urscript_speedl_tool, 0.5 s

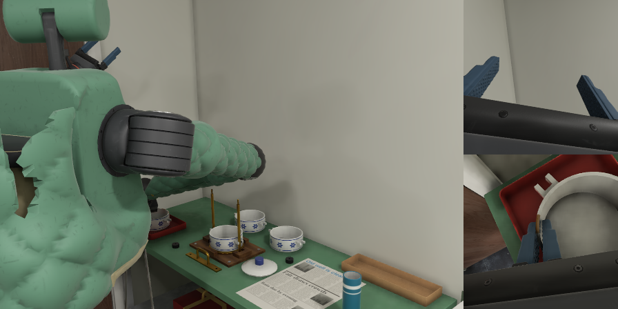R -394 778 1887, -24 80 56, 92 0 39, 7. L -443 87 1804, 65 -60 47, 73 32 -60, 110. Camera 819, -1 27 96, 100 3 0

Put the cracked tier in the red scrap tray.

speedl(in_tool([0.000, 0.000, 0.002, 0.00, -0.01, 0.00]), a=5) # right
rq_move(190) # right
speedl(in_tool([0.000, 0.000, 0.000, 0.00, 0.00, 0.00]), a=5) # left
rq_move(0) # left
